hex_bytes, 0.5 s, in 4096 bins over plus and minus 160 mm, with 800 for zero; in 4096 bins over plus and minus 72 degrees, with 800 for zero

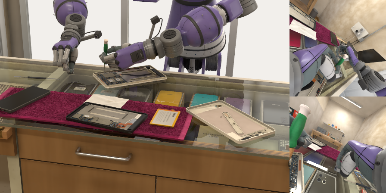R -225 506 1347, 4 82 -57, -22 -55 -81, 0, tips 17 40 106, 19 53 108, 7 44 71, -10 41 63. L -122 462 1426, -82 19 55, 50 -23 83, 2, tips 18 -34 106, 19 -57 108, 6 -45 65, -10 -43 57. Camera 538, 1 39 92, 100 -2 0

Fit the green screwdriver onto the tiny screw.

800800800800800800FFF8008008008008008008008008008008008008248067E9800800800FFA800800800800800800800800800800800800
